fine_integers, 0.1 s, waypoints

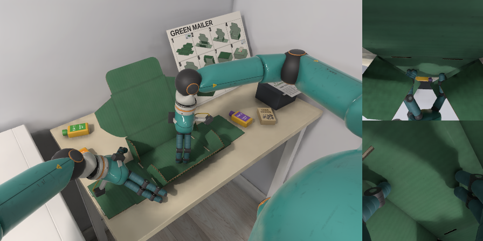R 520 -74 20, 3 7 -100, -83 56 2, 84, tips 0 -51 146, 12 50 147, -12 50 146. L 505 67 20, -3 -77 -64, 100 -4 0, 126, tips 0 101 126, 12 -101 129, -12 -102 129. Base. Camera 62 297 617, 60 -49 -64, -62 -78 2
52021,-7447,1973,-14420,27248,835,8429,0,-5109,14551,1152,5024,14699,-1151,5037,14634,50547,6714,1985,17347,16766,-8150,12610,0,10145,12587,1151,-10098,12945,-1152,-10202,12884,0,0,0

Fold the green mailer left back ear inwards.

52020,-7606,884,-14555,27352,1205,8788,0,-5444,14552,1152,5024,14624,-1151,5033,14592,50655,5479,1695,17340,16876,-8031,12610,0,10235,12539,1151,-10155,12890,-1151,-10224,12898,58,32,-5
